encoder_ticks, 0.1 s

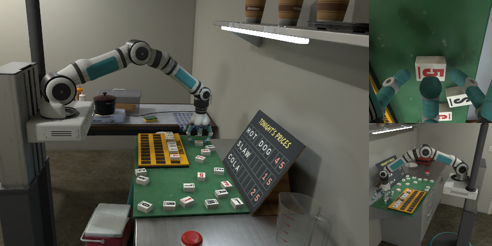R joints -23 61 65 0 54 81, 688 262 40, 0 0 -100, 53 -85 0, 102, tips 0 -119 127, 111 -36 129, 21 30 147, 13 -17 93, -35 -12 146. Torso joints 806. Base. Camera 365 -1251 653, 15 93 -32, 99 -14 5
1792,2744,2785,2049,2663,2967,102,0,-119,127,111,-36,129,21,30,147,13,-17,93,-35,-12,146,806,0,0,2048

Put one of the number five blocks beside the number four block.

1792,2747,2787,2048,2657,2967,102,0,-118,127,112,-36,130,22,30,147,13,-16,93,-35,-12,146,806,0,0,2048
